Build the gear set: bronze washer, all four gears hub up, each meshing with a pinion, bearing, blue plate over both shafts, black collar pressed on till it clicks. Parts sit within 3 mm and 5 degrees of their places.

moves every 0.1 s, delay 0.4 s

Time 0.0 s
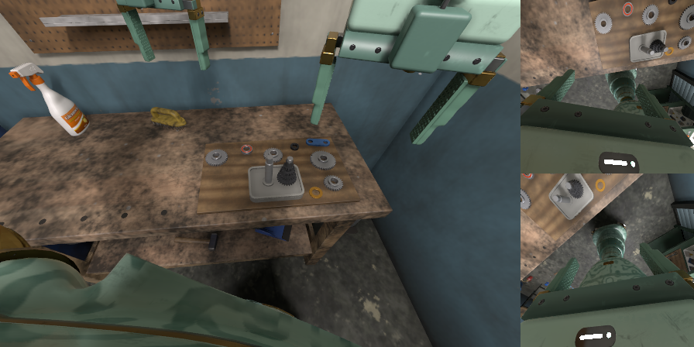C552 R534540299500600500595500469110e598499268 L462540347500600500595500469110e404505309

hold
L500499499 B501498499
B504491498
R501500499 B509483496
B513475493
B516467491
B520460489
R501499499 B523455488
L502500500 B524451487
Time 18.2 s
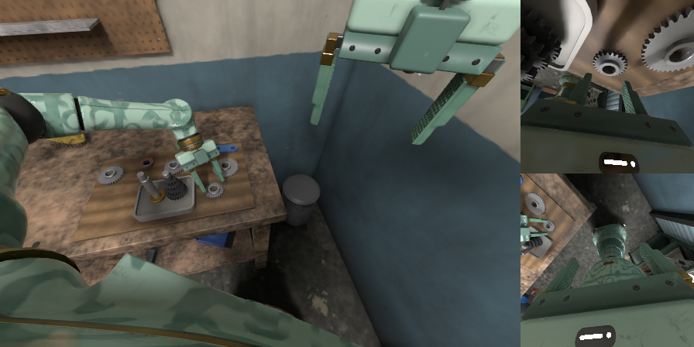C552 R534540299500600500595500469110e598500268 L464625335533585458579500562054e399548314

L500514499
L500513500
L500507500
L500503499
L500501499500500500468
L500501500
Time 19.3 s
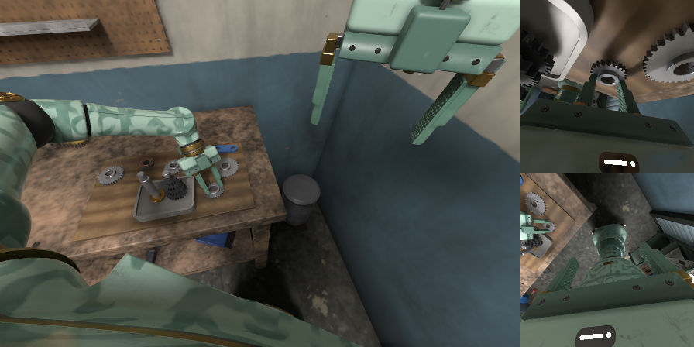C552 R534540299500600500595500469110e598499268 L464630335533585458578501562037e400550315

L499464499501497500500
L496454499500493500500
L491450498499487499500
L485452497499482499500
L476456495499480500500
L470460494499480500500
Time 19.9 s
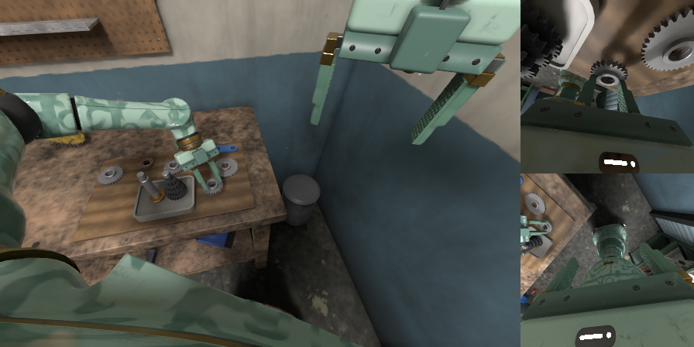C552 R534540299500600500595500469110e598499268 L464622335533585460577500564038e397546313

L464465492500479500500
L459470492500479500500
L455477491499480500500
L454484490499480500500
L456494491499482500500e486512453
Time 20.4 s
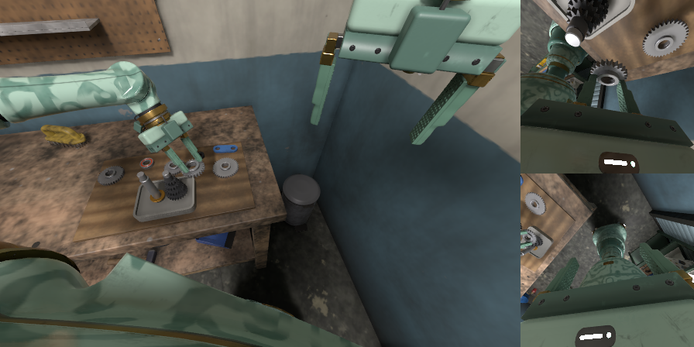C552 R534540299500600500595500469110e598500268 L454598334545585472553500585038e381539297

L461503492500485500500e490512461
L473510494500491500500e495508475
L486512497e498504488
L495510499
L499506500
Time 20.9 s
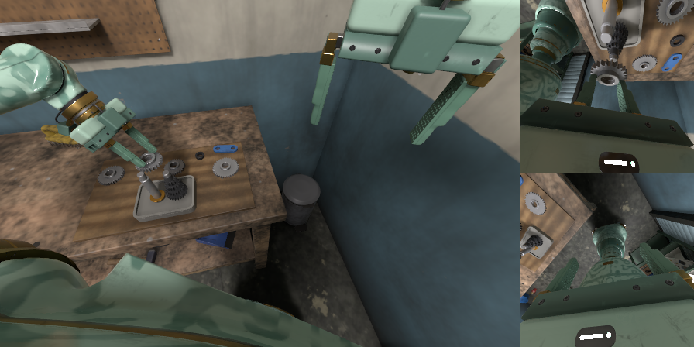C552 R534540299500600500595500469110e598500268 L434588329551585489522500598038e369542271

L500502499
L500500499
hold
hold
hold
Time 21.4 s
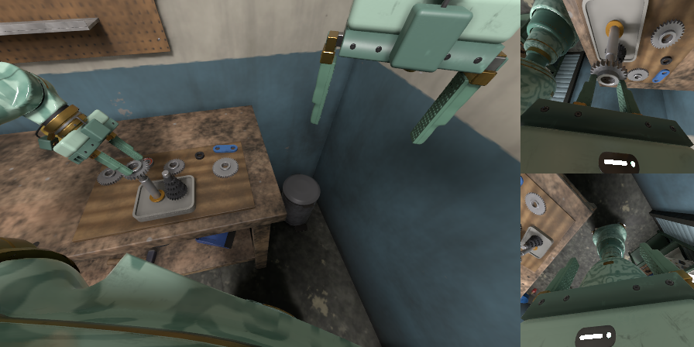C552 R534540299500600500595500469110e598499268 L424593327552585494511500599038e367544264

L500504499
L500509499
L500512499
L500514500
L500516500
L500518500
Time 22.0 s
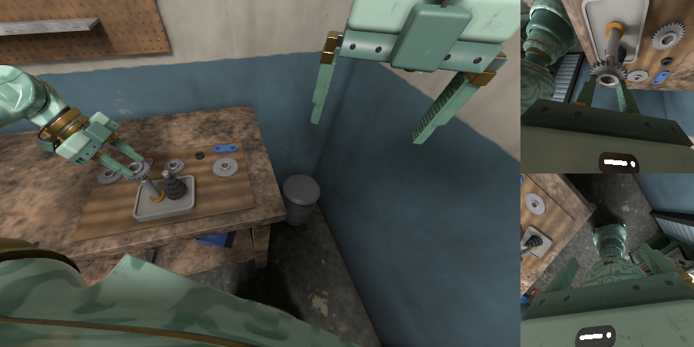C552 R534540299500600500595500469110e598499268 L424594327552585494511500599038e367544264

L500524499
L500530499
L500534500
L499533499
L499526499
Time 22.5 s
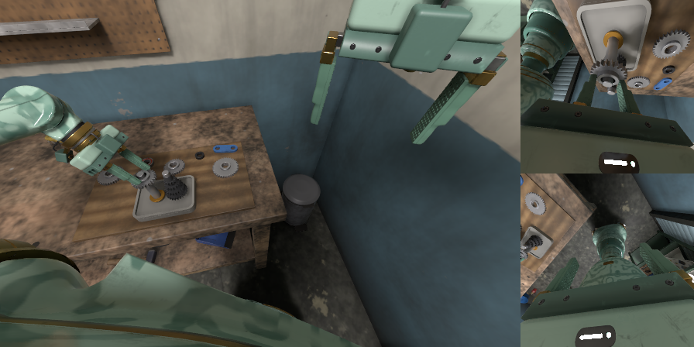C552 R534540299500600500595500469110e598499268 L424602327552585494511500599038e368544265

L500517499
L500509499
L500504500
L500501500
L500500499
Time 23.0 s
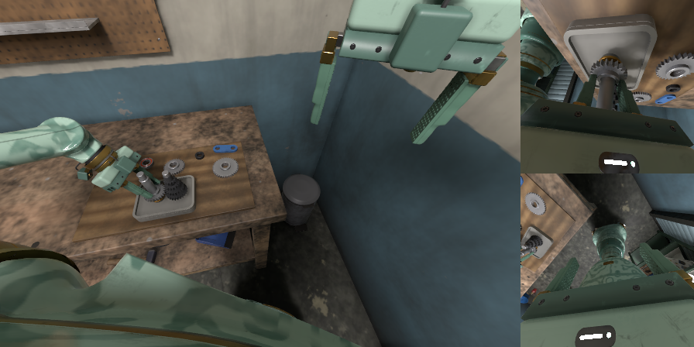C552 R534540299500600500595500469110e598499268 L424620327553585494511500599038e368544270

hold
hold
L500500500500500500511
hold
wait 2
L499498499
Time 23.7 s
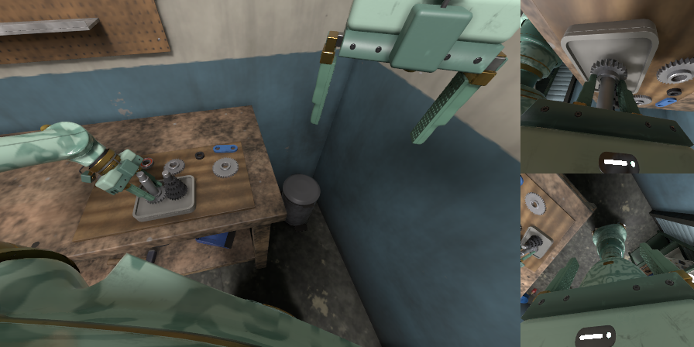C552 R534540299500600500595500469110e598499268 L424622327552585494511500599038e369544271

L494490500
L487479502500499500500
L479468505500495500500
L475460510500491500500
L479462519500490500500
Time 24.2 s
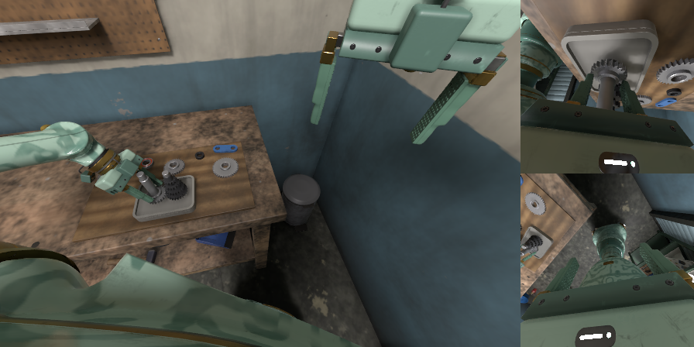C552 R534540299500600500595500469110e598499268 L424622327552585494511500599049e369544271

L486469528500489500506
L499486537499489500500
L511502543499489500500
L520518544500488500500
L523528540501487500500
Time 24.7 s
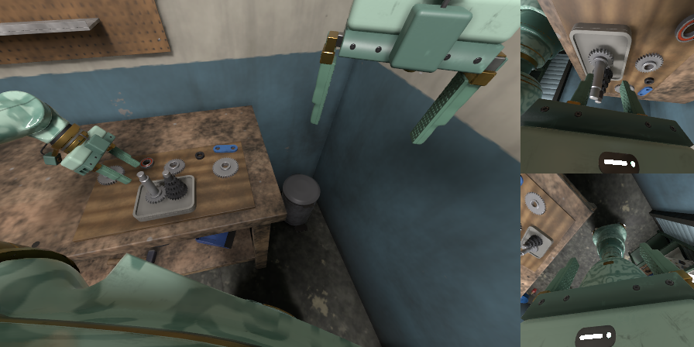C552 R534540299500600500595500469110e598499269 L413604334553585502498499600049e367543264

L523534534501487500500
L521537527501489500500
L514533517501493500500e513503525
L507525508e509501515
L502515502
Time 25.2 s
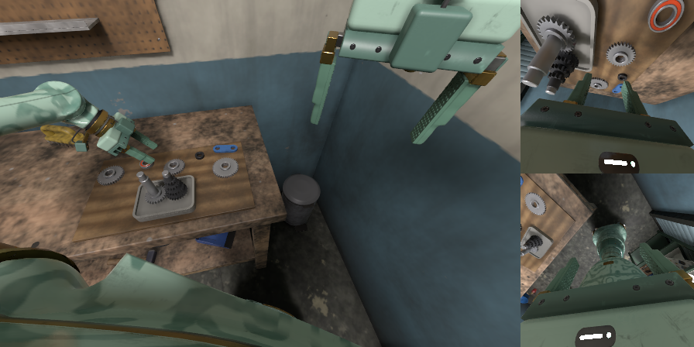C552 R534540299500600500595500469110e598499268 L419609354552585511479501598055e372541281

L500509499
L500504499
hold
hold
L500500500
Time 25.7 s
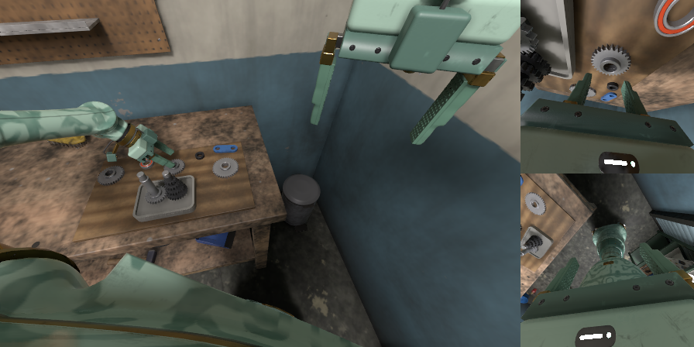C552 R534540299500600500595500469110e598499268 L425624362551585516468501595055e378543293

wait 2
L500507500
L499513500
L499512500
L500507500
L500504499
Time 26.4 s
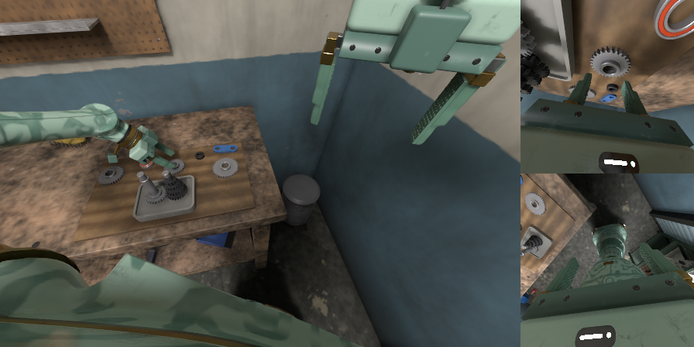C552 R534540299500600500595500469110e598499268 L425625362550585517468500595055e378543293

L500502499500500500468
hold
hold
hold
L500498500
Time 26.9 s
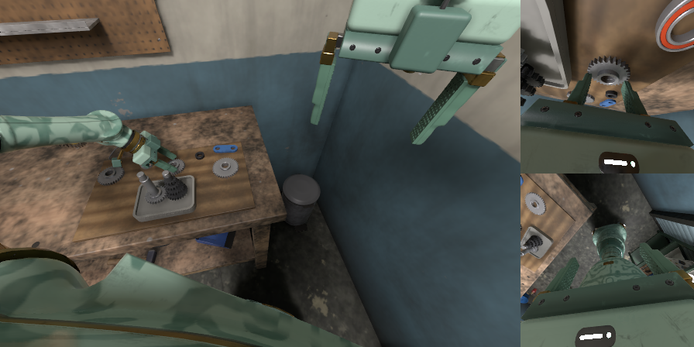C552 R534540299500600500595500469110e598499268 L425630362550585517468500595055e380545295

L500489499500501500500
L500477498501504500500
L500463494501510500500
L500453489500516500500
L500451482500519500500
L500452477500520500500
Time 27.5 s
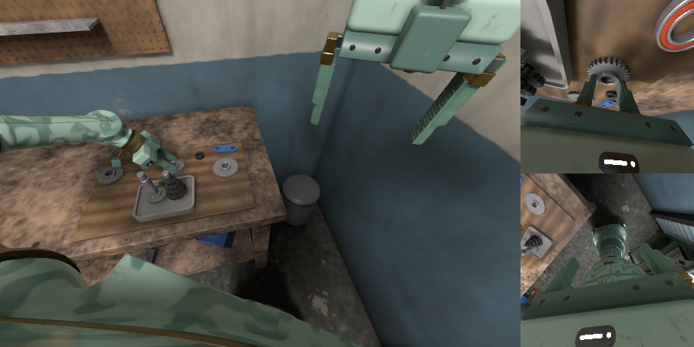C552 R534540299500600500595500469110e598499268 L425629362550585516469501595037e379544294

L500454470499521500500
L499458465499522499500
L499462460500522499500
L499468457500521499500
L499480457499518500500
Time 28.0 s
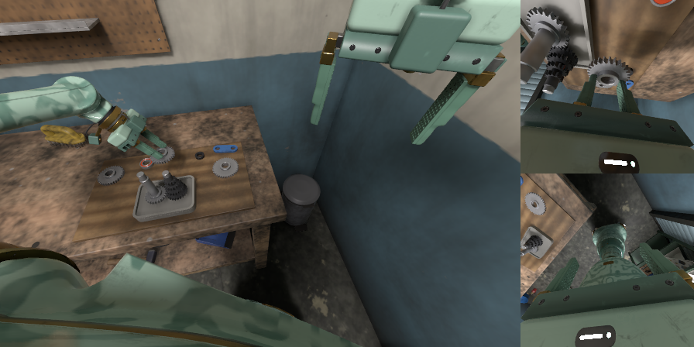C552 R534540299500600500595500469110e598499268 L424609356552585505492499600037e375541287

L499491462499514500500e495506481
L499502474499509499500e497506486
L499509487e498504492
L500509495e500502497
L500506498
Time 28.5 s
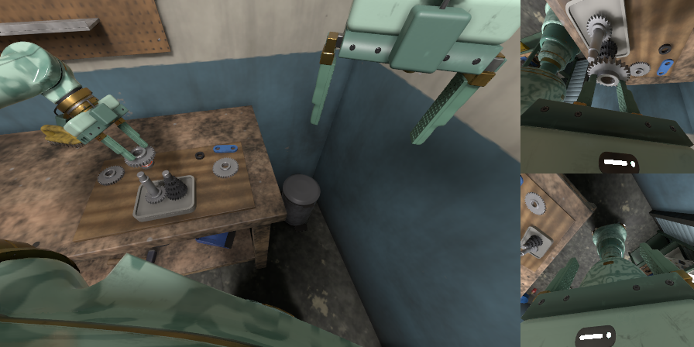C552 R534540299500600500595500469110e598499268 L424589334550585483532499595037e370541276

hold
L500501499
hold
hold
hold
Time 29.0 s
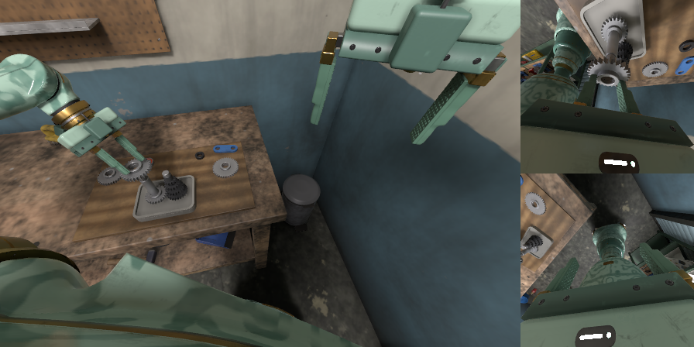C552 R534540299500600500595500469110e598499268 L424593327549585479540500592037e369543272

L500503500
L500508500
L500513500
L500516499
L500518499
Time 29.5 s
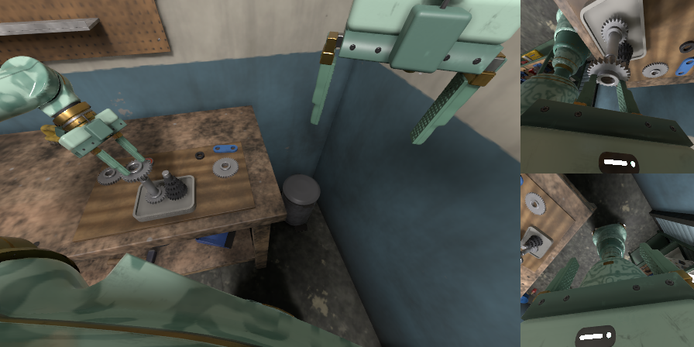C552 R534540299500600500595500469110e598499268 L423593327549585479540500592037e369543272

L500521500
L500528500
L500533499
L500528499
L500520500
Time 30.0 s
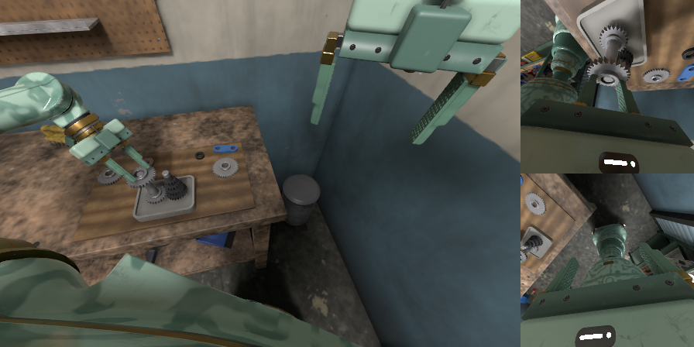C552 R534540299500600500595500469110e598499268 L423600327549585479540500592037e369543273

L500511500
L500505499
L500502499
hold
hold
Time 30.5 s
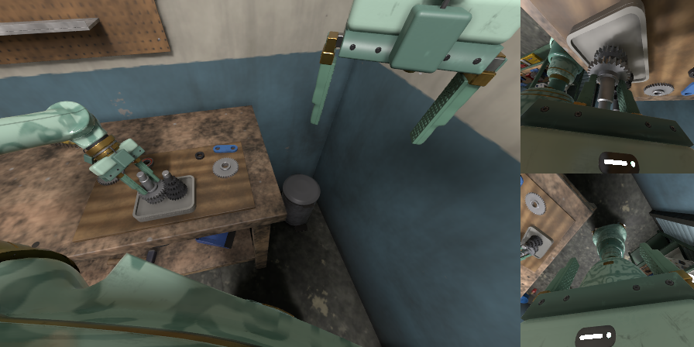C552 R534540299500600500595500469110e598499268 L424616327549585479540500592037e371543277

hold
L500500500500500500511
hold
L500499499
L500499499
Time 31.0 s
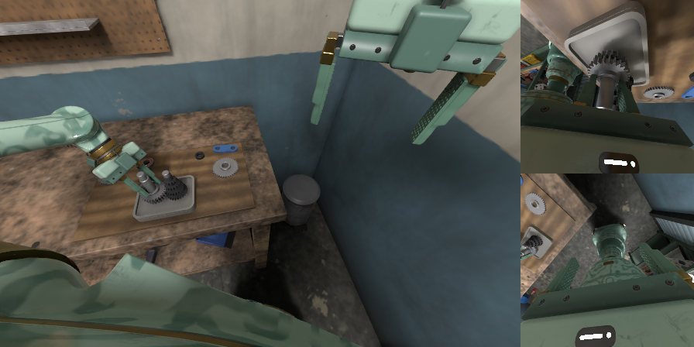C552 R534540299500600500595500469110e598499268 L424618327549585479540500592037e371543278

L497495501
L493488503
L489485504500503500500
L486488506500509501500
L483494507500517502500
L481497508501524502500
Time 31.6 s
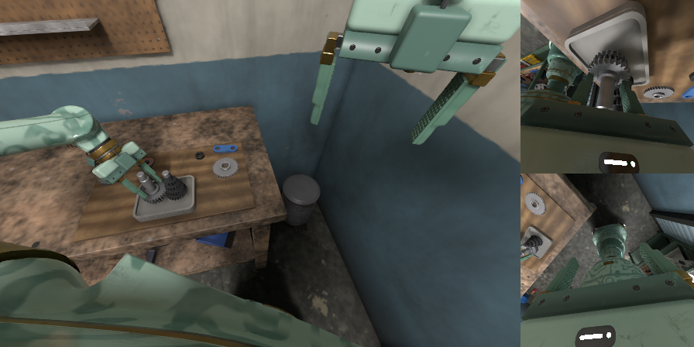C552 R534540299500600500595500469110e598499268 L423617327549585479540500592048e371543277

L480499507502527502500
L480500507502528502500
L479501508502529502500
L479501509502529502500e511495522
L479502508502529502500
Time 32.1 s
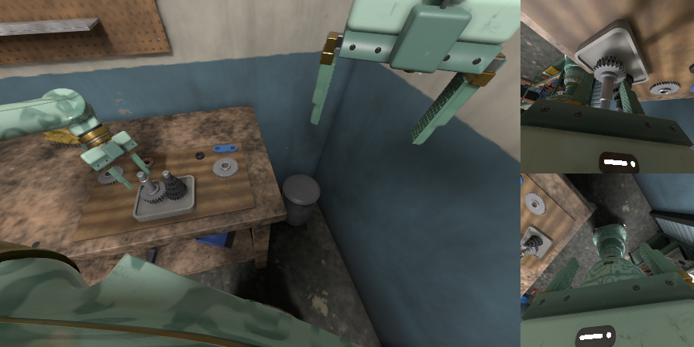C552 R534540299500600500595500469110e598499268 L415612331541586469560500580048e373542282

L479502509503529502500
L478503508503529502506
L478503509503529501500
L479504509503529501500
L479504510503528500500
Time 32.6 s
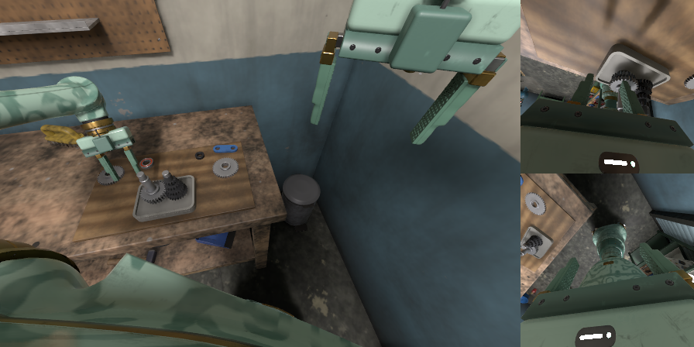C552 R534540299500600500595500469110e598499268 L404613335519588457592499539048e378540293

L479504509503528500500
L479504510503529500500
L479504510503528500500
L479504510503528499500
L479505510502528499500
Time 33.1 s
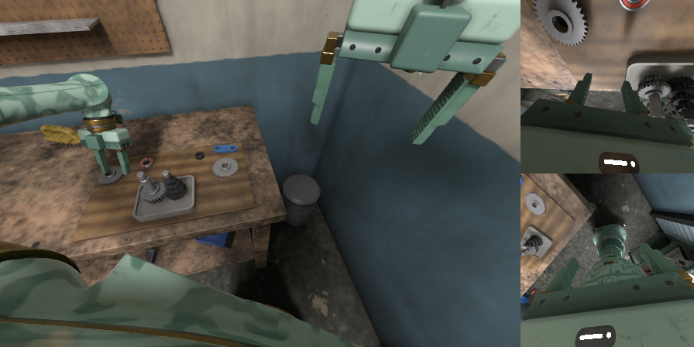C552 R534540299500600500595500469110e598499268 L392615340495591458599499486054e381540297

L480506511502529499500
L480507510502528498500
L481507510503527498500
L483509509502520499500
L485512507501510499500
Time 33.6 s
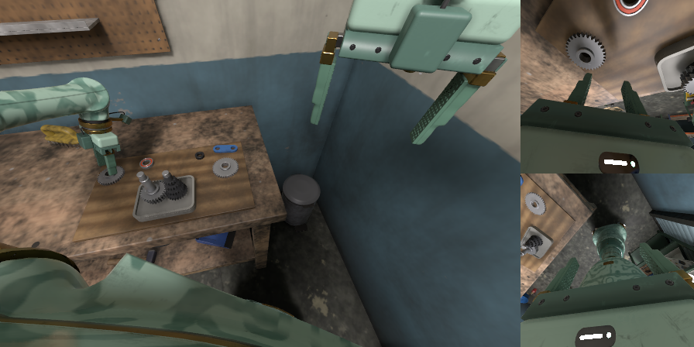C552 R534540299500600500595500469110e598499268 L380617346477593470578499438054e380542296

L490512505
L496509502
L500505500
L500502499
L500501500e501497502
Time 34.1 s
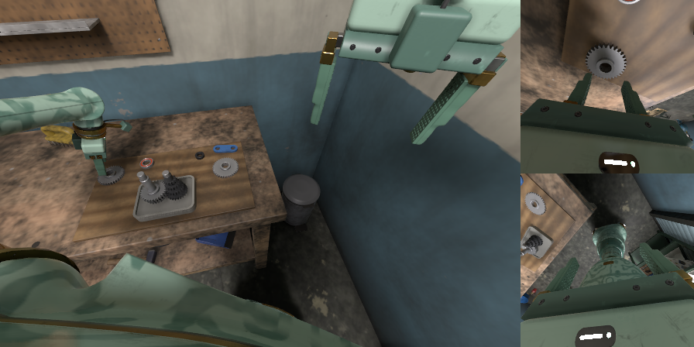C552 R534540299500600500595500469110e598499268 L371622351470594483548499412054e379543294

L500500500
hold
hold
hold
L501507500
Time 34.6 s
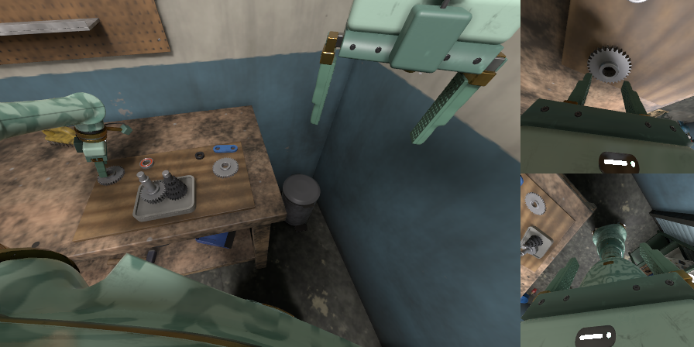C552 R534540299500600500595500469110e598499268 L369625351470594483548500412054e380544295

L501513500
L501512500
L501507500
L500504499
L500501499500500500468
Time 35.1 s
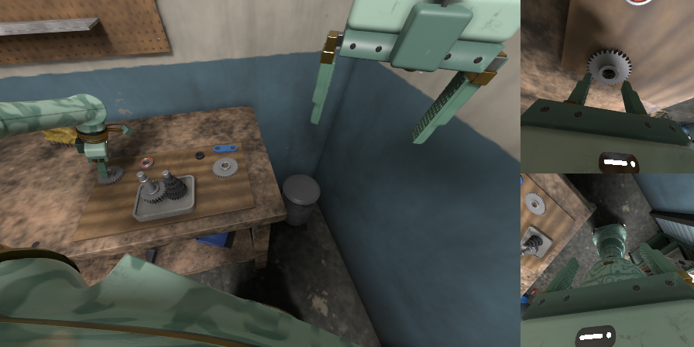C552 R534540299500600500595500469110e598499268 L370626352470594484548500412054e380543296

L500500499
hold
hold
L500498500
L501489499500499500500
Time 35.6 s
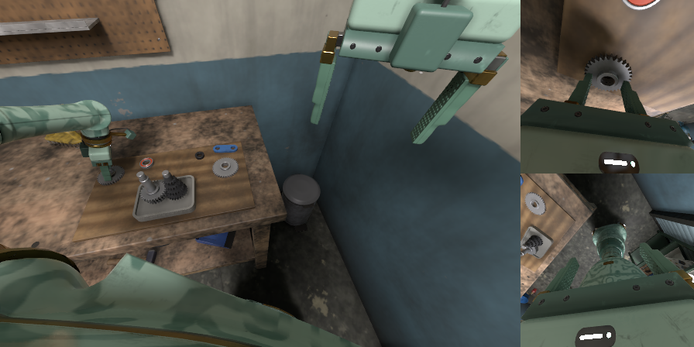C552 R534540299500600500595500469110e598499268 L370630351470594483548500412039e381545297

L503477498501496500500
L512465493501487500500
L521457489500478500500
L529457486499474500500
L534461483499473500500
L537464481499473500500
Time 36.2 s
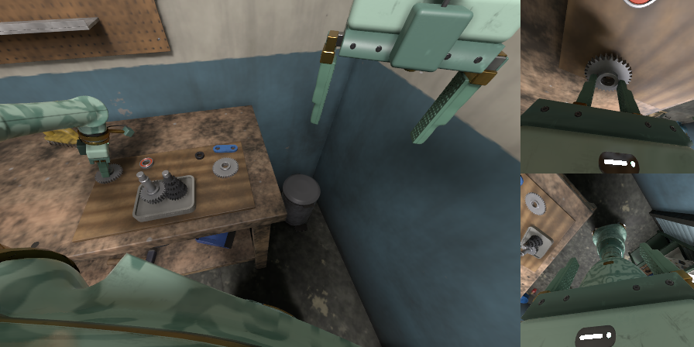C552 R534540299500600500595500469110e598499268 L371626351471594483550500414038e380543295

L539466481500472500500
L542469480500472500500
L544472479499472500500
L545474479499472499500
L546477479499473499500
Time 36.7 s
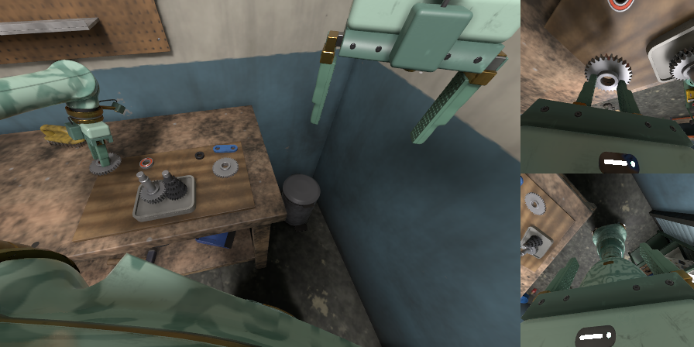C552 R534540299500600499595500469110e598499268 L386605343481594472583500445038e377539290

L545483479499476500500
L541491480499480500500
L530500486500488499500
L517507492
L507507497
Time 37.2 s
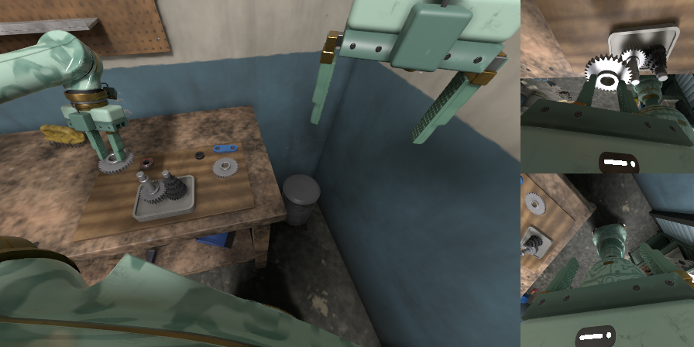C552 R534540299500600500595500469110e598499268 L409592332497594466600500493038e375537288

L503505499
L501502499
hold
L500499499
L500499500
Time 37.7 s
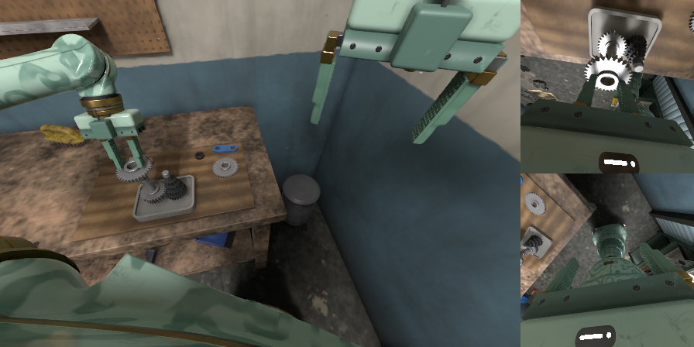C552 R534540299500600500595500469110e598499268 L422592326504594466599500511038e376538288

hold
hold
hold
L501504500
L501509500
L500514500
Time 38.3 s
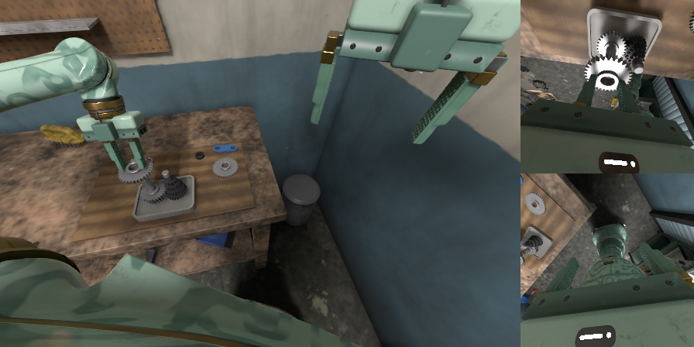C552 R534540299500600500595500469110e598499268 L422593326504594466599500511038e376538288

L500518500
L500522499e501501503
L500524499e501500503
L500524500e502501504
L500522500
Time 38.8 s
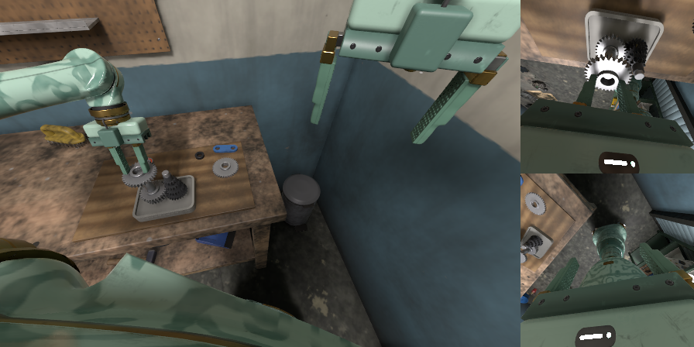C552 R534540299500600500595500469110e598499268 L422599327504594466599500511038e376538289

L500515499
L500507499
L500502500
L500500500
hold
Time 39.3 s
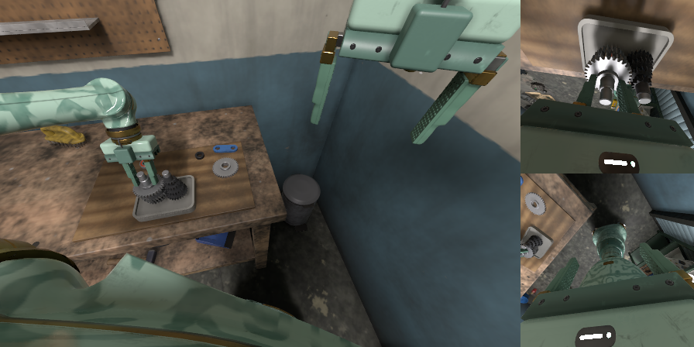C552 R534540299500600500595500469110e598499268 L422612327504594466599500511038e377539291

hold
L500500499500500500510
hold
hold
hold
L500498501
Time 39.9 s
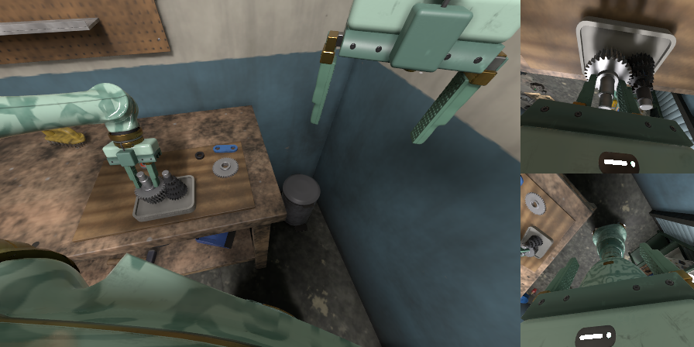C552 R534540299500600500595500469110e598499268 L422613327504594466599500511038e377540291

L500489506
L499479514
L499468523500501500500
L502460529500502500500
L508459534500503500500
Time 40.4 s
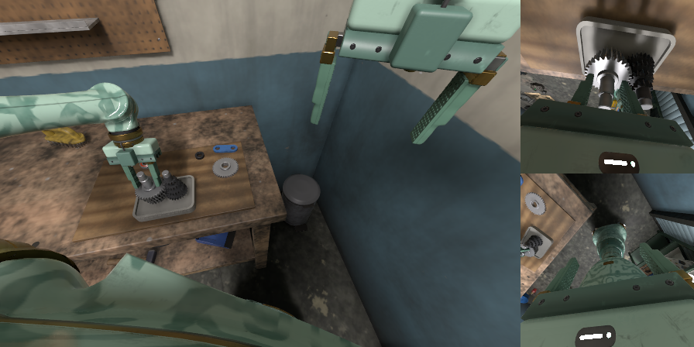C552 R534540299500600500595500469110e598499268 L422613327504594466599500511048e377540291

L515463536500503501500
L526473536500503501500
L537486534500503500506
L544503528500503500500
L547516521500503500500e540499529
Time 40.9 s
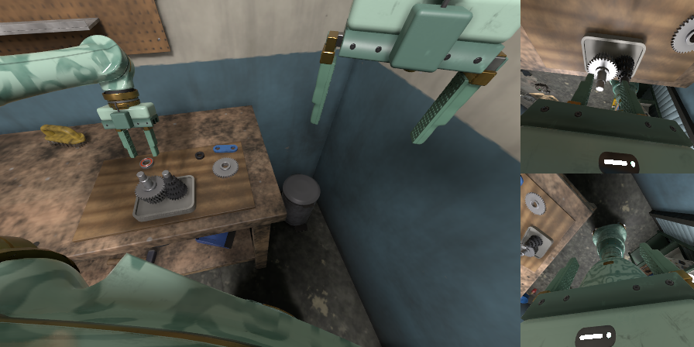C552 R534540299500600500595500469110e598499268 L424594342503594466600499508048e382535298

L546527514501503500500
L544533509501503500500
L542538506
L540541504501502500500
L535543501501503499500
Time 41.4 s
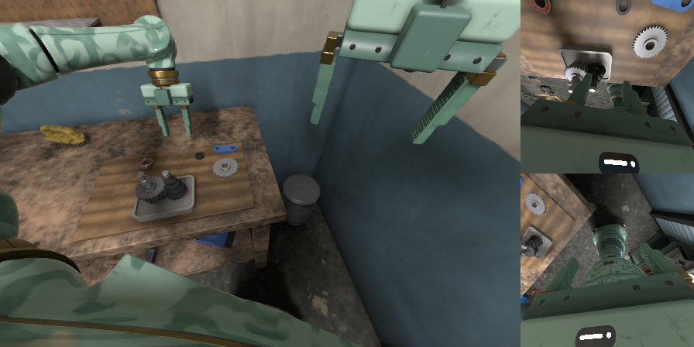C552 R534540299500600500595500469110e598499268 L445593357501594465600500503054e402530316

L530543499
L520536499
L511528499
L504518499
L501509499
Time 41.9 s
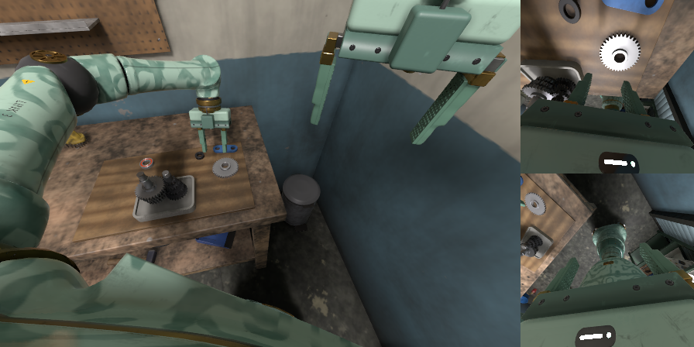C552 R534540299500600500595500469110e598499268 L466614360499594465600500498054e421540326

L499504500
L500502500
hold
L500500499
hold
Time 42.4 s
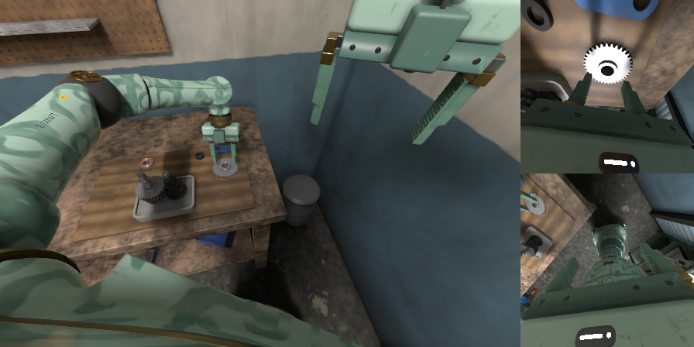C552 R534540299500600500595500469110e598499268 L470625360499594466600500498054e427548327

hold
L499507500
L498513500
L498513499
L499507500
L500503500
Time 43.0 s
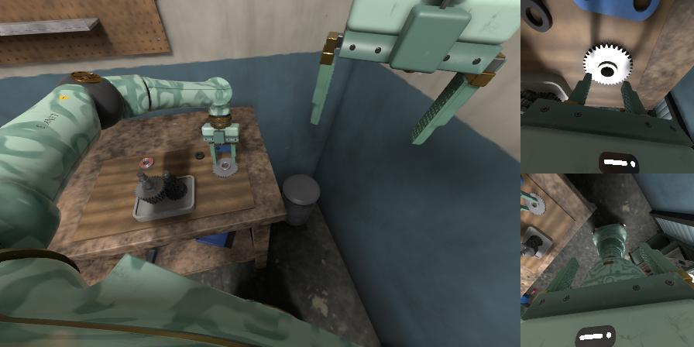C552 R534540299500600500595500469110e598499268 L470626360500594466600500498054e427548327

L500501499
L500501499
hold
hold
L500499500500501500468
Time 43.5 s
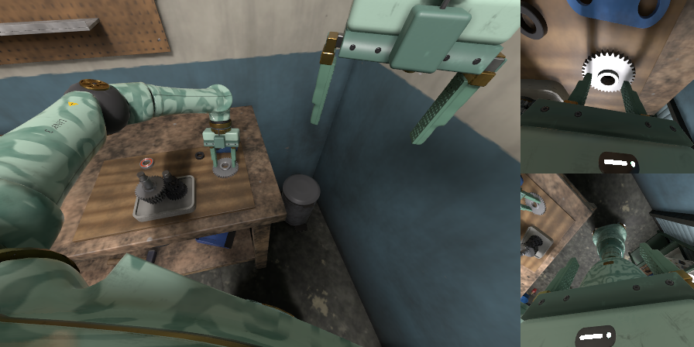C552 R534540299500600500595500469110e598499268 L469630360499594466600500498054e428551327

hold
hold
hold
L500497499
L499487498
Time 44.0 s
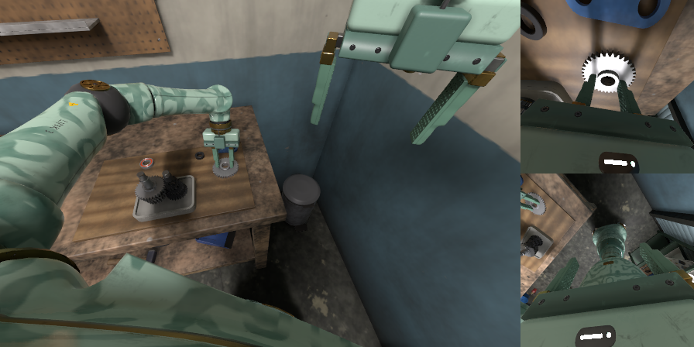C552 R534540299500600500595500469110e598499268 L469631360499594466600500497037e429551327

L497475497
L489462492
L481453487
L473453482
L469457478
L465460476e461475480
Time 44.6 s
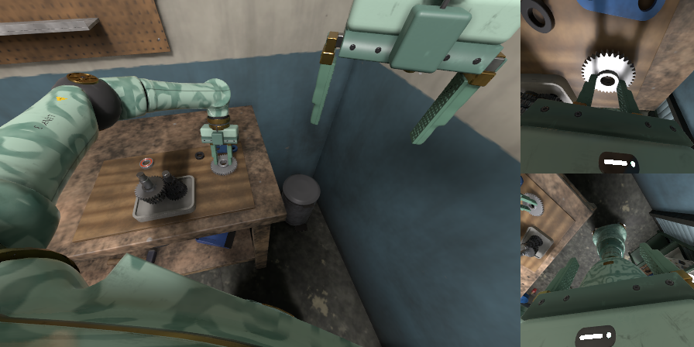C552 R534540299500600500595500469110e598499268 L468624359499594466600500497038e426548326

L464462475499501501500e461480476
L462465473e461484473
L461468472
L459471472
L458476471499501500500
